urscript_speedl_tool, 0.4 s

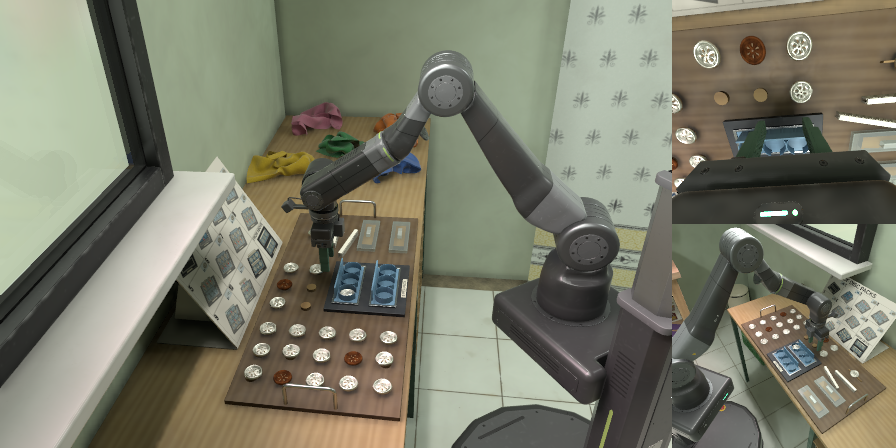R -62 860 1198, 0 100 0, 16 0 99, 52. Base. Camera 938, -3 53 84, 100 5 0

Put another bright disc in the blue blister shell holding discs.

speedl(in_tool([0.077, 0.070, 0.052, 0.00, 0.00, 0.00]), a=5)
rq_move(135)
set_base([0.000, 0.000, 0.000])
